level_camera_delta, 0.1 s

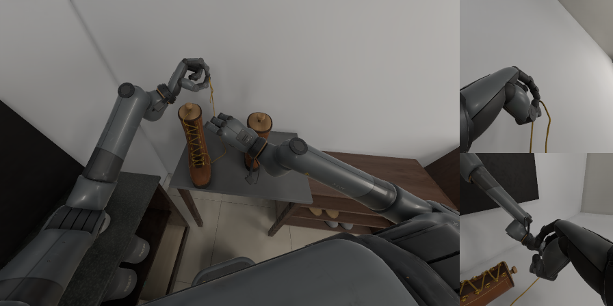R -50 313 372, -61 27 74, -54 -83 -14, 4, tips 17 32 108, 25 60 109, 6 44 75, -13 40 67. L -64 214 508, 96 18 23, -3 84 -55, 0, tips 16 -38 109, 24 -49 108, 6 -44 65, -13 -42 58. Base. Camera 629, 0 76 65, 100 0 0

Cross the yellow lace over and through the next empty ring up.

R516476492508489494499t500500500i500500500m500500499r500500500 L493516500500500500500t502494497i500503498m500500500r500500500 B500500500
